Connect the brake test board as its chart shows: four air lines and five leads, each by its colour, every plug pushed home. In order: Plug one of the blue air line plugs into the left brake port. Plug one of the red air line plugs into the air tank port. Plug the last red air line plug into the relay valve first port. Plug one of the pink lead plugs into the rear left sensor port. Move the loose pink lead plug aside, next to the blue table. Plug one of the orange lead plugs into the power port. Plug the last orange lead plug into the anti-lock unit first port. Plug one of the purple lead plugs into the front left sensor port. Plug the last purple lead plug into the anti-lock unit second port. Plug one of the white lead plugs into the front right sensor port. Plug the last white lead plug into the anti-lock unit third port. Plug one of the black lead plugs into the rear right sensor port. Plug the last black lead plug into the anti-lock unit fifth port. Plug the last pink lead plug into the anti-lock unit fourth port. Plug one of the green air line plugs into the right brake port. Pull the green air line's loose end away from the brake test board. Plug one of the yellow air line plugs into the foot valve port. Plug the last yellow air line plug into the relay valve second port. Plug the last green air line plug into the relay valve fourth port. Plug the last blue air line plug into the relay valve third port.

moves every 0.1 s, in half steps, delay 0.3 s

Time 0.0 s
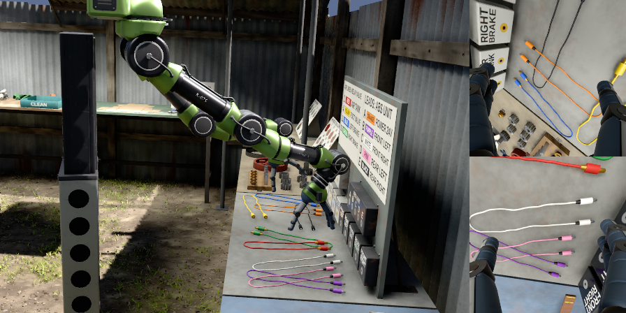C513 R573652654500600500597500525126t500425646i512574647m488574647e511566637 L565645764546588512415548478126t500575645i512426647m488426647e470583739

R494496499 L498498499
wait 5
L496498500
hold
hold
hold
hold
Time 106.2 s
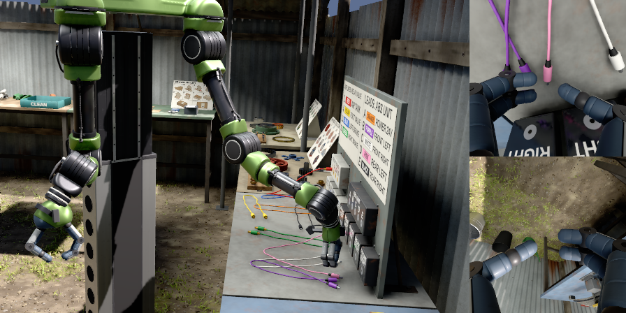C513 R395639540513597477587500549024t500479630i512520630m488520630e384601645 L589676627513599493550500587024t500521630i512480631m488480631e510589667

hold
L490508508
L482520514
L476530520
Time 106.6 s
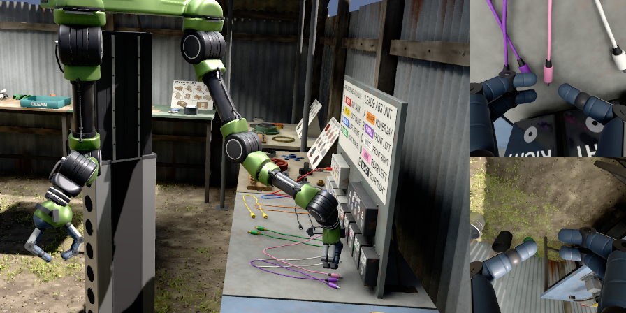C513 R395638541513597477587500549024t500479630i512520630m488520630e384601645 L590677627514599492550500587024t500521630i512480631m488480631e511589667

L478536520
L484538514
L491538511
L501526517
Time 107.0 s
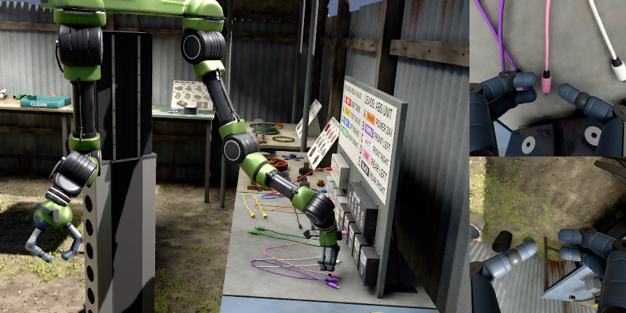C513 R395639540513597477587500549024t500479630i512520630m488520630e384601645 L587680629514599492550500587024t500521630i512480631m488480631e509590668

L509514524
L513502532
L513496532
L508484521
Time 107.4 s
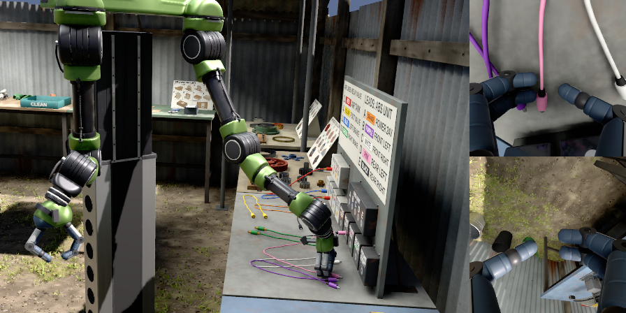C513 R395639540513597477587500549024t500479630i512520630m488520630e384601644 L586686632514599492550500587024t500521630i512480631m488480631e510590668

L506470506
L507460493
L512458484
L516462482
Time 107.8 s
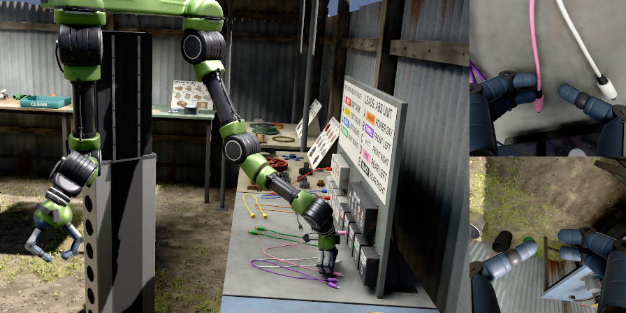C513 R395638541513597477587500549024t500479630i512520630m488520630e384601645 L588685636514599492550500587024t500521630i512480631m488480631e510591670

L518466483
L514478490
L507488497
hold
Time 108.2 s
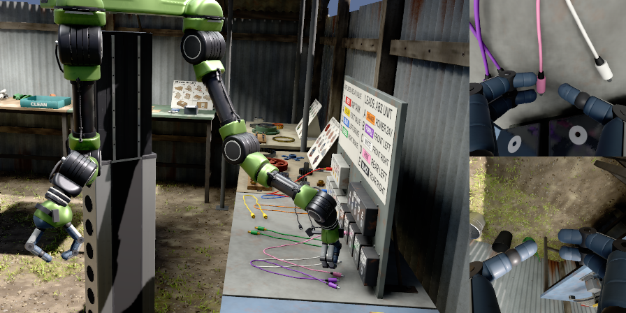C513 R395639540513597477587500549024t500479630i512520630m488520630e384601644 L591679633514599492550500587024t500521630i512480631m488480631e510591671

hold
hold
hold
hold
hold
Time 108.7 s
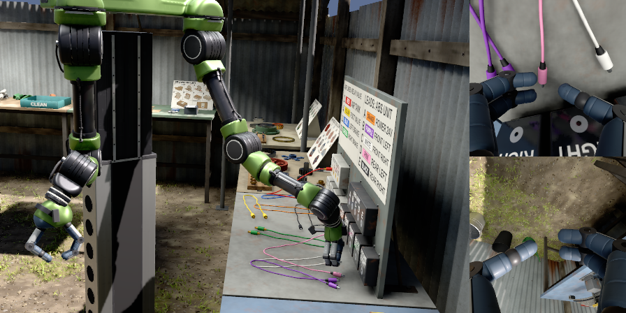C513 R395638541513597477587500549024t500479630i512520630m488520630e384601645 L592677632514599492550500587024t500521630i512480631m488480631e511590670

L497496501
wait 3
L499520497502502501500
L500540493502504501500
L500554493
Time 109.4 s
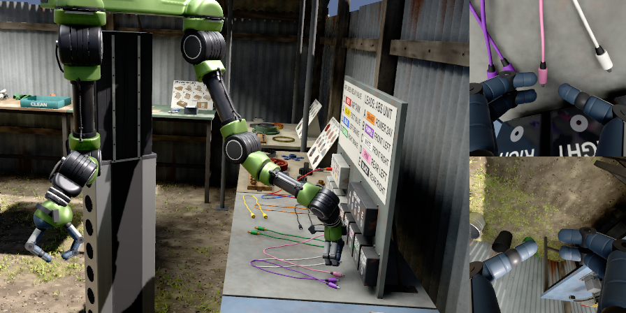C513 R395638540513597477587500549024t500479630i512520630m488520630e384601645 L592676632514599492550500587024t500521630i512480631m488480631e511590670

L499554497
L498536499
hold
L497504501
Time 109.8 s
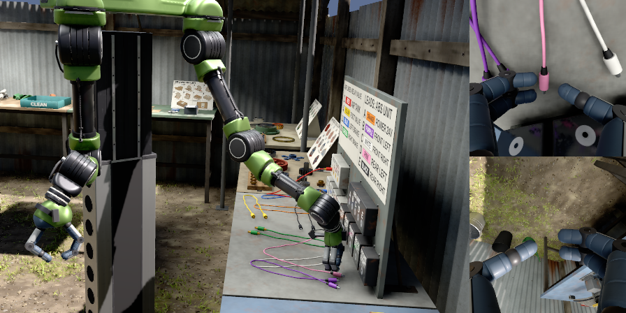C513 R395638541513597477587500549024t500479630i512520630m488520630e384601644 L592682631513599493551499586024t500521630i512480631m488480631e514587667

hold
L496500502500502500500t500501500
hold
hold
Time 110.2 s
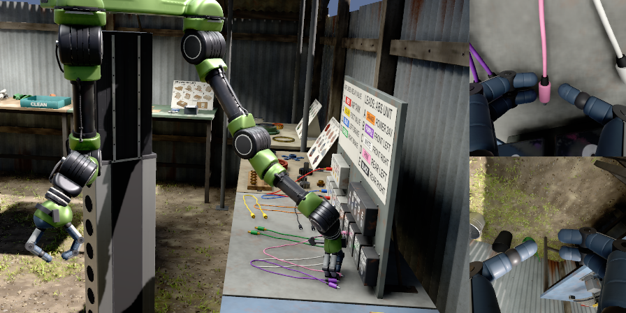C513 R395639540513597477587500549024t500479630i512520630m488520630e384601645 L592686631514599493551499586024t500521630i512480630m488480631e518584664

hold
hold
hold
hold
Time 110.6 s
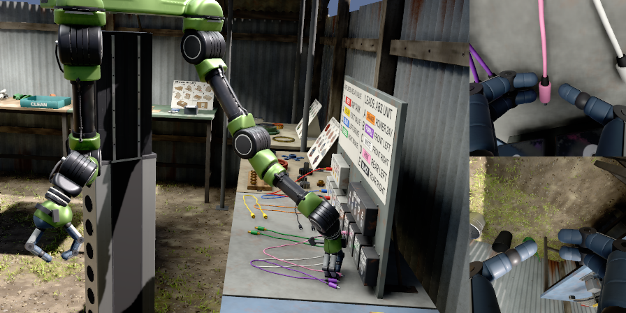C513 R395639540513597477587500549024t500479630i512520630m488520630e384601644 L592686631514599492552499586024t500521629i512480630m488480631e518584664

Lt500498500i500502501m500503500
Lt500495500i500505500m500505500
Lm500505500
L498500503t500495500i500505500m500505500
Lt500495500i500505500m500505500
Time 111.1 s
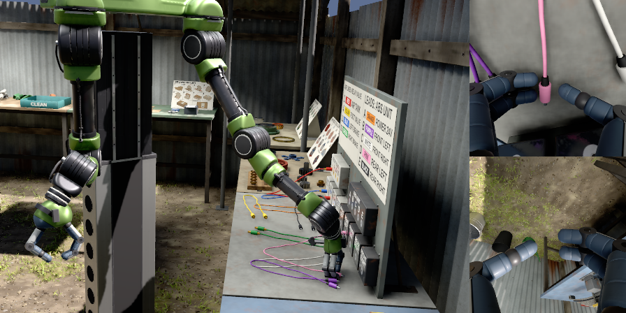C513 R395639540513597477587500549024t500479630i512520631m488520630e384601645 L592686631513599492552499585022t500520629i512481630m488481631e518584664

Lt500495500i500505500m500505500
Lt500495500i500505500m500505499
Lt500498499i500501500m500502499
Lt500491494i500506496m500507495
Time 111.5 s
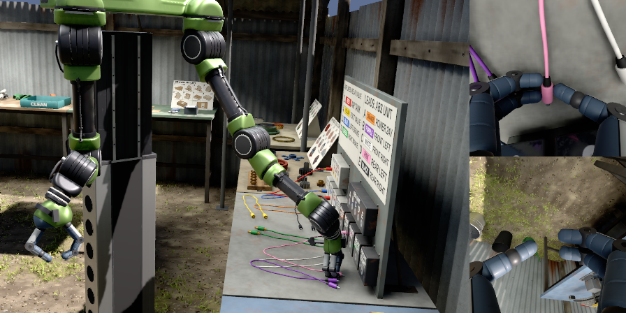C513 R395638541513597477587500549024t500479630i512520630m488520630e384601645 L592687631513599493552499585010t500514629i512487630m488487631e518584664

Lt500485488i500511493m500512492
L499498502t500482486i500513492m500514491
L500476500i500514492m500515491
L498448499t500484489
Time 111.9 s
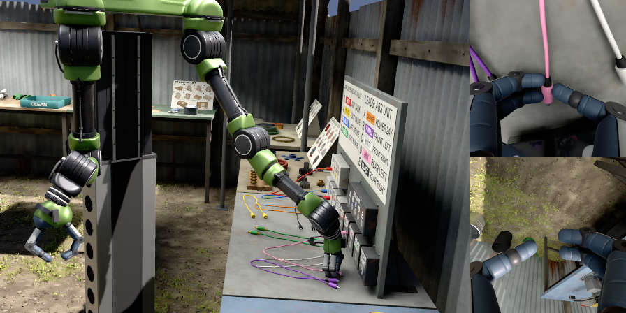C513 R395639540513597477587500549024t500479630i512520630m488520630e384601644 L592687631513599493552499585007t500512629i512489630m488489630e518584664

L493418500498506499500t500485490
L483402504498512499500
L470396507500518500500
L458396507500520500500
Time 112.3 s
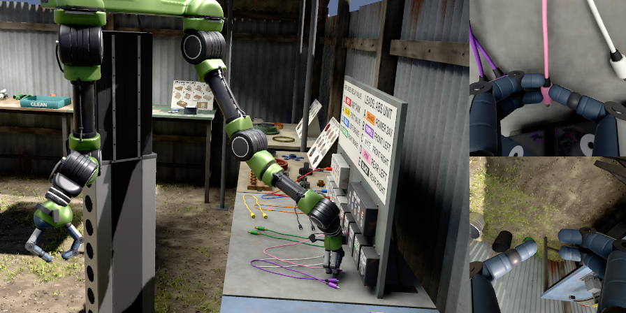C513 R395639540513597477587500549024t500479630i512520630m488520630e384601645 L592682631513599492552499585004t500510626i512488630m488488630e515586666

L443404509500522500500
L431412509500524500500
L418424510500524500500
L409432510500524500500
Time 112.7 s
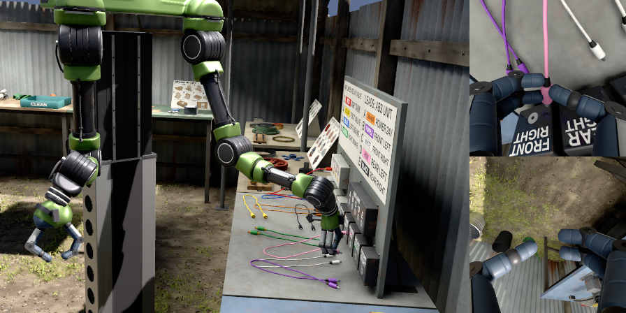C513 R395638541513597477587500549024t500479630i512520630m488520630e384601645 L587665632513599491560500580004t500510626i512488630m488488630e504594674

L402444510500522500500
L398454509500522500500
L394466507502522501500
L391474505502524501500
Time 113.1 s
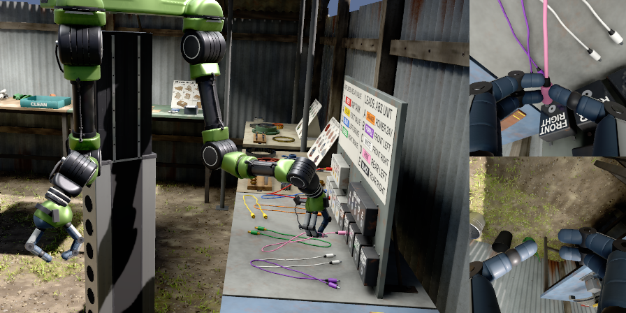C513 R395639540513597477587500549024t500479630i512520630m488520630e384601644 L574652633512599489571499571004t500510626i512488630m488488630e491600682

L389482504500524500500
L389488504499524502500
L390494500499522502500
L389502493499522502500
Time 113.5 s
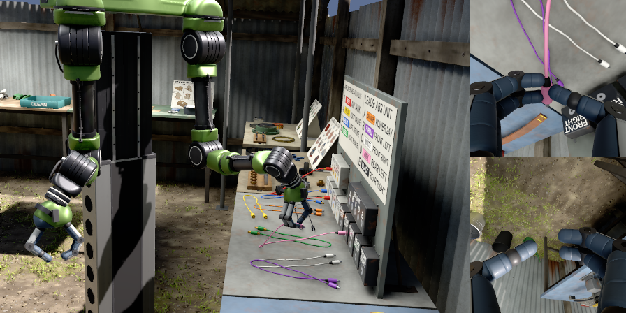C513 R395639540513597477587500549024t500479630i512520630m488520630e384601644 L556646634511599488579499561004t500510626i512488630m488488630e479602692

L396516478500522500500
L407530464500522500500
L429544444499522502500
L451556432499522502500
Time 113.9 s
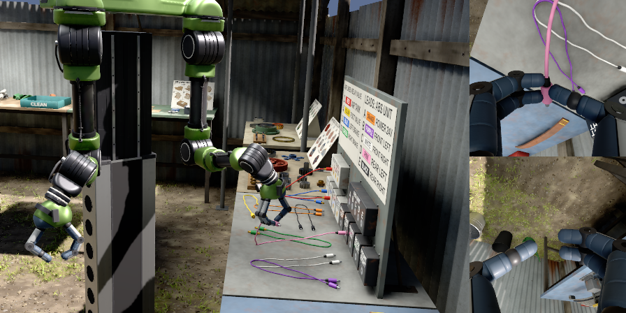C513 R395639540513597477587500549024t500479630i512520630m488520630e384601644 L537645633509599487587499549004t500509626i512488630m488488630e470603702

L472564424499522502500
L485570425499522502500
L493572432499522502500
L495576443500520500500
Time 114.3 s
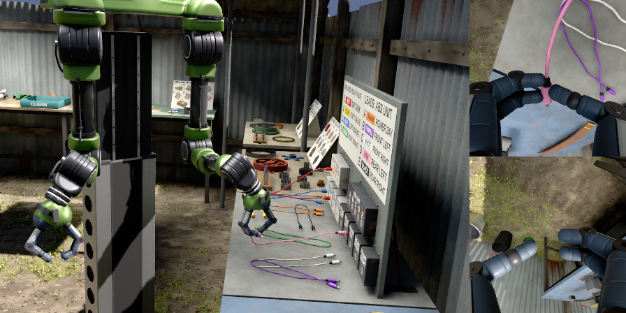C513 R395638540513597477587500549024t500479630i512520630m488520630e384601644 L525653624507599486593499538004t500509626i512488630m488488630e470602705

L496576457500520500500
L497576470498518499500
L497574482497516501500
L498572492497512501500
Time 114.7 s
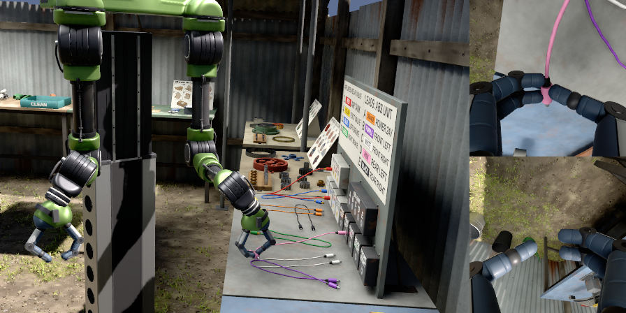C513 R395639540513597477587500549024t500479630i512520630m488520630e384601644 L523666612505599486597499526004t500509626i512488630m488488630e473603697

L497568501
L500560504
L500542504
L500522504500500500500
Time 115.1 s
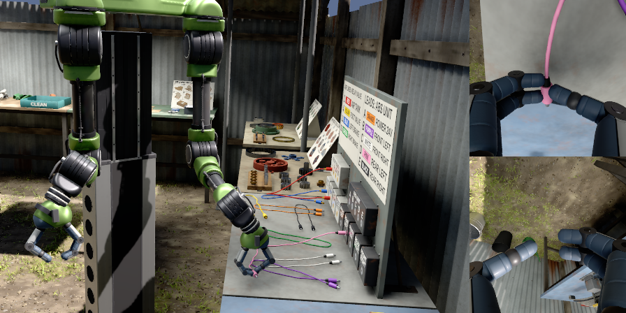C513 R395639540513597477587500549024t500479630i512520630m488520630e384601644 L523679609503599485599499517004t500509626i512488630m488488630e475603693

hold
hold
hold
hold
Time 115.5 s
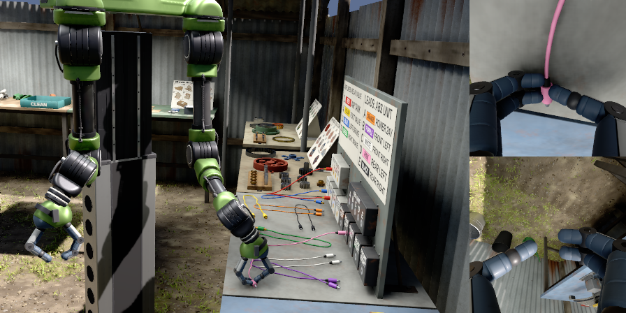C513 R395639540513597477587500549024t500479630i512520630m488520630e384601644 L523686609503599484599500516004t500509626i512488630m488488630e475602691

hold
Lt500490494i500511494m500511493
Lt500500499i500501498m500502498
Lt500510503i500493500m500493500
Lt500511503i500492500m500491500
Lt500511504i500492501m500491501
Lt500505502i500496501m500496501
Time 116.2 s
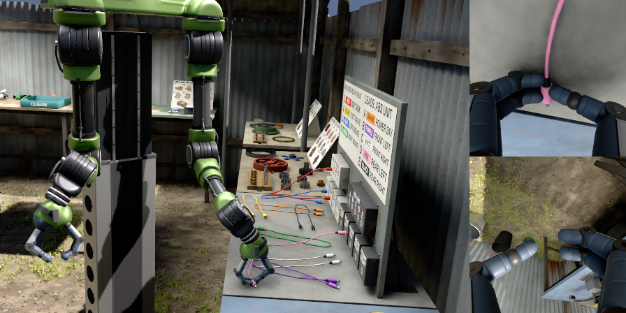C513 R395639540513597477587500549024t500479630i512520630m488520630e384601644 L523686609503599485599500516005t500510626i512488630m488488630e475602691

Lm500499500
L499498502t500499500
L499482502
L499462502
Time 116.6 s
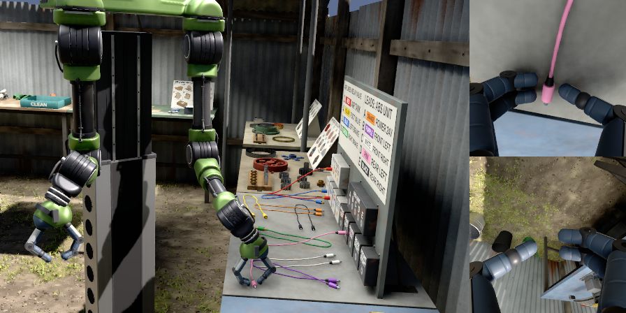C513 R395639540513597477587500549024t500479630i512520630m488520630e384601644 L523686609503599485599500516025t500522630i512480630m488480631e475602691

L499446502
L499440502
L499454502
L499474502
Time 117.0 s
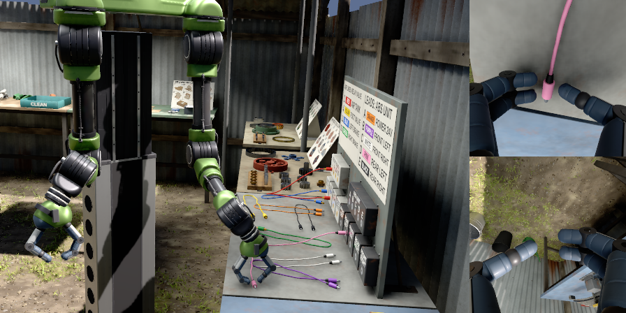C513 R395639540513597477587500549024t500479630i512520630m488520630e384601644 L523684609503599485599499516024t500521630i512480631m488480631e475603692

hold
hold
hold
L512498526500496500500
